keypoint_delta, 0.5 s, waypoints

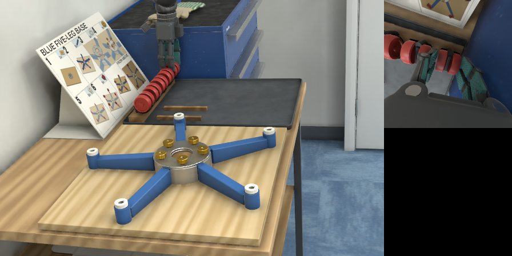R -131 569 1768, -5 100 3, 26 -1 97, 54. Base. Camera 657, -4 42 91, 99 10 0

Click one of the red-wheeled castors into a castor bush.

R500514501500500498500500498 B500500500
